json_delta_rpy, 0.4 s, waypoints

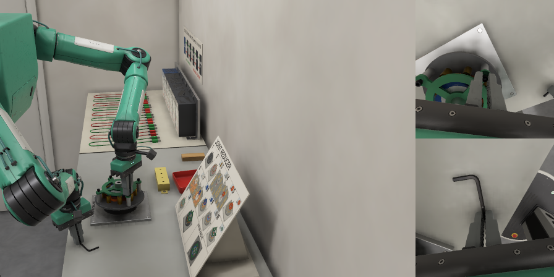R 296 -152 14, 10 9 -99, -78 -61 -13, 5. L 439 -9 105, 0 0 -100, -50 -87 0, 8. Base. Camera 609 -1414 843, 6 93 -37, 100 -6 1

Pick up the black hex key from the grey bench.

{"right": {"position": {"x": 0.5, "y": 0.1, "z": -1.4}, "rotation": {"roll": 0.1, "pitch": -0.2, "yaw": 0.7}, "grip": 0.00}, "left": {"position": {"x": 0.1, "y": -1.2, "z": -1.5}, "rotation": {"roll": -0.4, "pitch": -0.1, "yaw": -53.0}, "grip": 0.00}, "base": {"forward": 0.0, "left": 0.1, "turn_left": 0.0}}
